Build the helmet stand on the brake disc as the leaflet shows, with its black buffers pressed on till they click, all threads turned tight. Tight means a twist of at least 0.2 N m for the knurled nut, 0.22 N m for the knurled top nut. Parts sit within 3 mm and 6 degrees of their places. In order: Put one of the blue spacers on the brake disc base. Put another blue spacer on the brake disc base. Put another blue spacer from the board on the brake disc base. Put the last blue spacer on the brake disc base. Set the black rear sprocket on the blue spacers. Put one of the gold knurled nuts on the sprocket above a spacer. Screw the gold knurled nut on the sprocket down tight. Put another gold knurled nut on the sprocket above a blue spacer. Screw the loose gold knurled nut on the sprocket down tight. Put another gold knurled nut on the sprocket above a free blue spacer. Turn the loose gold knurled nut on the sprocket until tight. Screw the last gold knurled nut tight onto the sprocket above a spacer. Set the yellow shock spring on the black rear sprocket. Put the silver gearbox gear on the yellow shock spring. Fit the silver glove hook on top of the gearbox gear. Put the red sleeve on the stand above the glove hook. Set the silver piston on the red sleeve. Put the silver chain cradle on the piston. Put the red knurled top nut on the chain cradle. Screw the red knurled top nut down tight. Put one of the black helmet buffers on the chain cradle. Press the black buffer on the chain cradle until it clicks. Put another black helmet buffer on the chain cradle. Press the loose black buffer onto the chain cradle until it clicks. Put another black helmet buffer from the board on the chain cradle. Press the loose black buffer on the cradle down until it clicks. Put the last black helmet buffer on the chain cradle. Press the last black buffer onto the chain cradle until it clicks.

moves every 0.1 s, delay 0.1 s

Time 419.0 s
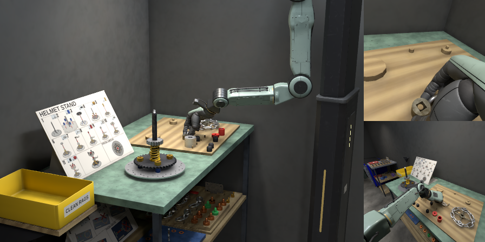C515 R506679835460591490469497595015t520532648i521579650m508552588r487548579e626614803

Rt503539485i504461483m500500496r500500496
Rt506538485i501461482m500500496
Rm500500496r500500497
Rt507538485m500500496r500501497
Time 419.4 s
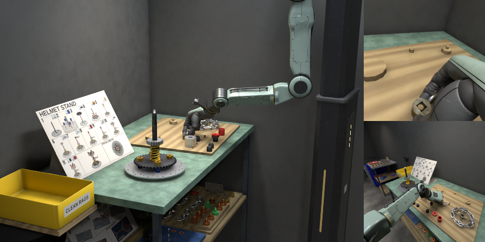C515 R506679835460591490469497595013t518533648i522578650m508552583r487549574e625614803

Rt506534487i506464485m500500496r500501497
Rt506528491i505471489m500500496r500501497
Rt505520494i503478493m500500497r500501497
Rt504516496i501481494m500501497r500501497
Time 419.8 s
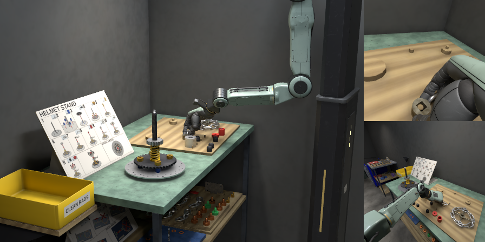C515 R506679835460591490469497595013t519533648i522578650m508552578r487550571e626614803

hold
R500499500m500502499r500501498
R500491500
R500482500
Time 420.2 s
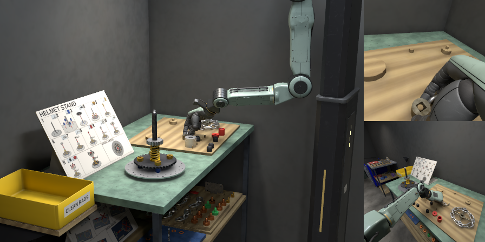C515 R506679835460591490469497595015t520532648i520578650m508553575r487551567e626614803

R500478500t502518495i503482495r500501500
R500477499500499501500
R498473493500497500500t502522494i504478493
R495470484500493500500t502526492i504474491
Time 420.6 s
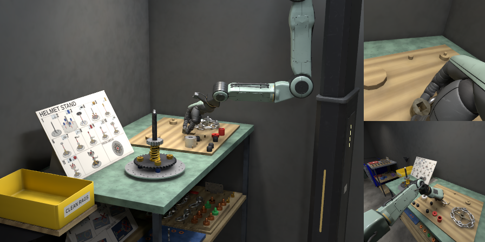C515 R506671835459591490469497595015t521532648i520578650m508554575r487552567e627614803

R490471474501488500500t502530490i505470488
R488473466500484500500t503533488i506466486
R486474461500482500500t504537486i507463484
R485475460500482500500t504539485i507461483
